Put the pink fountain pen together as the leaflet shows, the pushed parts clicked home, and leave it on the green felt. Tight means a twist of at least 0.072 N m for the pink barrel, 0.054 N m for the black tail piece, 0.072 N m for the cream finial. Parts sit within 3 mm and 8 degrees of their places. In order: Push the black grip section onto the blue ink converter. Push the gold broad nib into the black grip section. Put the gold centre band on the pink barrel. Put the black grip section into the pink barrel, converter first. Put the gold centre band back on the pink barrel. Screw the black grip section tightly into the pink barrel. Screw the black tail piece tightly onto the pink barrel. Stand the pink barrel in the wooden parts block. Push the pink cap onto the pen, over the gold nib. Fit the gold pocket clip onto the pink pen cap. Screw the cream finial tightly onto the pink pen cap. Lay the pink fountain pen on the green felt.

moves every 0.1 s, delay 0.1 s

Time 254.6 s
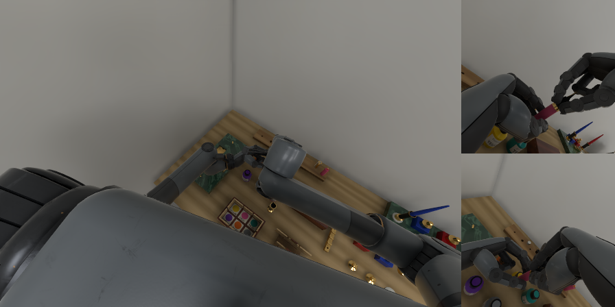C560 R537636322499600500548500588002t516536623i524552624m506556625r487542557e596605246 L537649324586501450450502414009t517466623i525441624m506441624r486457556e431621261 E520560

R499501499499510499500
R500501499
hold
Rt502512496r500501499
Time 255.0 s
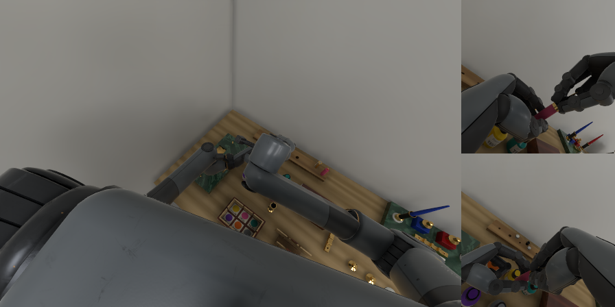C560 R537636322500600500566500575002t516536623i524552624m506556625r487542557e589609249 L537649324586501450450502414009t517466623i525441624m506441624r486457556e431621261 E520560

Rt501506498i500498499m500495498
R499501500500499500500t500499500i500501500m500501500r500499500
R500501500500497500500r500499501
R500500499499496500500t500499500i500502500m500502500
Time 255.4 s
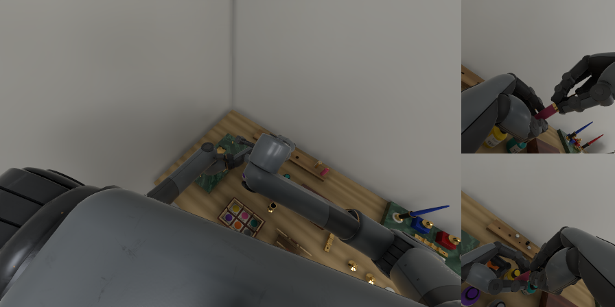C560 R537636322501600500565500576003t516535623i524553624m506557625r486543556e589609248 L537649324586501450450502414009t517466623i525441624m506441624r486457556e431621261 E520560

R500500499499491500500t500498500i500502500m500503500
R500501499500484500500t500497500i500503500m500504500e518490495
R501501499500472500500t500494500i501510500m500507500r500499504
R501500499499458500500t501496500i501512500r500499505
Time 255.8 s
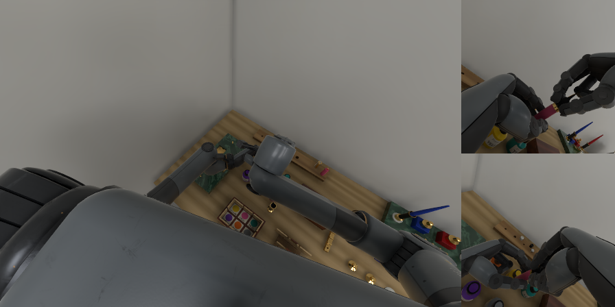C560 R537637322501600499553500585008t516533623i524555624m506560625r487542557e594606247 L537649324586501450450502414009t517466623i525441624m506441624r486457556e431621261 E520560

R501500498499449500500i501511500m500503500r500499505e544465483
R501499498500447501500i500503500r500499506
R501499499500447501500i500499500
R500498500500446501500i500497500
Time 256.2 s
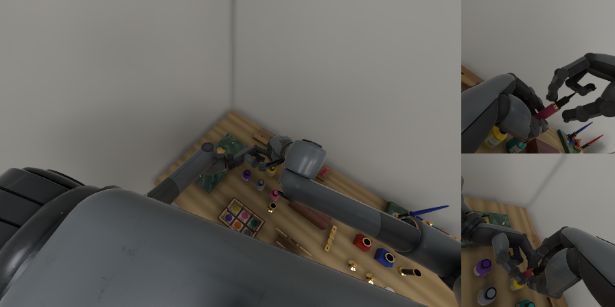C560 R537637321502600499486501599020t517529623i525567624m506565625r487541563e610593241 L537649324586501450450502414008t517466623i525441624m506441624r486457556e430621261 E520560

R501498500499449501500m500499500
R501498501499453501500r500500501
R501498501500455501500
R501498501500455501500
